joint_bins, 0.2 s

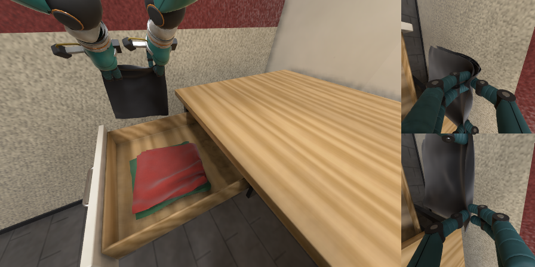R joints 105 -4 -124 32 104 -16 42, 675 204 933, 65 45 -61, 52 31 79, 0, tips 0 -7 145, 12 7 147, -12 11 145. L joints 91 59 -101 100 35 -73 -67, 610 315 935, 68 42 -60, 52 31 80, 0, tips 0 10 144, 12 -3 144, -12 -4 145. Torso joints 486. Base. Head 5 40. Camera 193 7 1052, 76 7 -64, 9 -100 0

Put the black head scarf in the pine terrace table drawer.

127 126 111 135 115 138 156 0 128 128 128 128 128 128 128 128 128 121 124 127 127 121 127 135 0 128 128 128 128 128 128 128 128 128 128 128 128 128 128 128
